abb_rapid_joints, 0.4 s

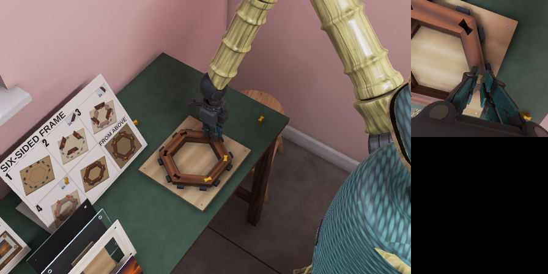R joints 138 26 -1 122 -57 -22 52, 589 -359 52, 0 0 -100, -27 -96 0, 15. Torso joints 654. Base. Camera 291 537 1314, 20 -56 -81, -94 -34 0
MoveAbsJ [137.6,26.1,-0.9,122.1,-57.5,-22.1,52.0], vmax, fine, tool0;
g_MoveTo 15.2;
Set_torso [654.0];
Set_base [0.0,0.0,0.0];

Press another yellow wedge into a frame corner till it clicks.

MoveAbsJ [145.5,35.5,-3.2,125.9,-66.2,-29.0,30.0], vmax, fine, tool0;
g_MoveTo 32.0;
Set_torso [654.9];
